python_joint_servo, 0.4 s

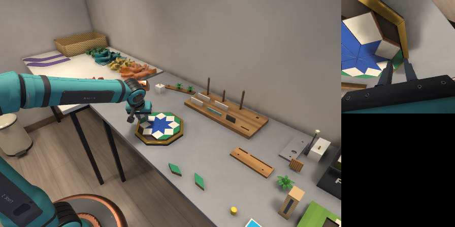R joints -26 -11 125 20 49 -51, 503 282 45, 16 37 -91, -91 40 0, 28. Base. Camera 387 -508 637, 25 77 -59, 94 -35 -5
arm.servo_j([-0.456, -0.193, 2.184, 0.356, 0.852, -0.895])
arm.gripper.move(0.028)
base.move(0.000, 0.000, 0.000)

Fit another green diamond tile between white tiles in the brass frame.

arm.servo_j([-0.457, -0.193, 2.186, 0.355, 0.851, -0.894])
arm.gripper.move(0.043)
